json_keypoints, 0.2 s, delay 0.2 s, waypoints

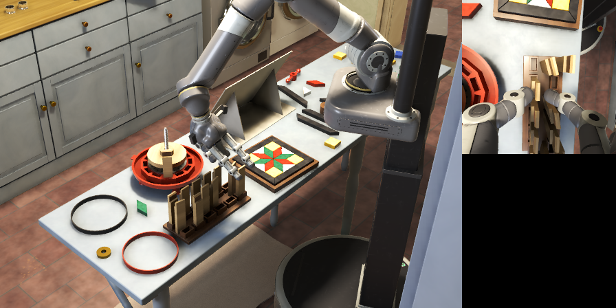R 474 247 947, -19 -19 -96, -88 46 8, 14, tips 0 -20 176, 30 125 157, 0 17 178, -30 125 157. Base. Camera -11 1821 2147, 22 -78 -58, -96 -27 1
{"arm": {"points": [497.1, 269.7, 1063.0, 489.4, 238.6, 946.1, 459.0, 254.5, 948.9], "thumb": [0.0, -20.3, 176.2], "index": [30.3, 124.5, 157.0], "middle": [0.0, 17.4, 178.1], "ring": [-30.3, 124.9, 156.9]}, "base": [0.0, 0.0, 0.000]}

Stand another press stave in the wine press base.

{"arm": {"points": [496.7, 269.3, 1035.1, 489.2, 238.7, 918.1, 459.1, 254.4, 920.9], "thumb": [0.0, -20.2, 176.3], "index": [30.3, 124.5, 156.8], "middle": [0.0, 16.9, 178.0], "ring": [-30.3, 124.8, 157.0]}}
